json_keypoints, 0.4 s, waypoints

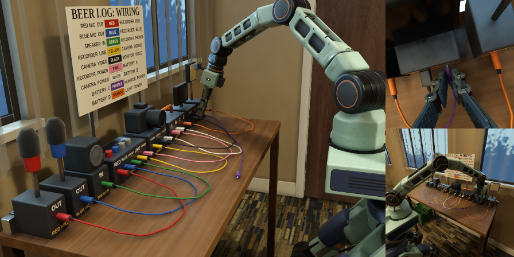R 616 -381 64, 33 0 -94, 0 -100 0, 11. Base. Camera 87 1077 480, 35 -89 -30, -93 -35 -3
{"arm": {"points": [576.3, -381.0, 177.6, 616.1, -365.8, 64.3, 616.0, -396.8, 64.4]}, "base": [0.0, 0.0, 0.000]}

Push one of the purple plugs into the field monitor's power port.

{"arm": {"points": [589.1, -381.5, 177.3, 629.4, -371.6, 64.2, 629.4, -391.6, 64.3]}, "base": [0.4, 0.1, 0.000]}
